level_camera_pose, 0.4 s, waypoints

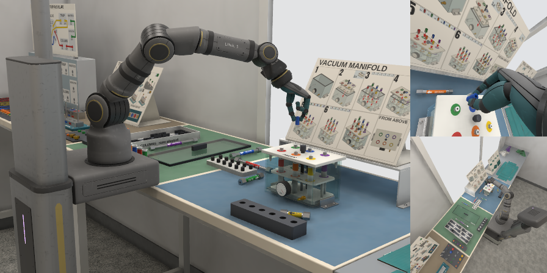R 276 330 1630, 0 100 1, 100 0 -4, 2, tips 13 28 104, 13 49 105, 5 37 55. Base. Camera 553, 0 23 97, 100 0 0
R569583657500600501600500496002t500500500i500500500m500500500 B500500500

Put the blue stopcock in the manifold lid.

R577591644500600500599500489000t501507498i501494498
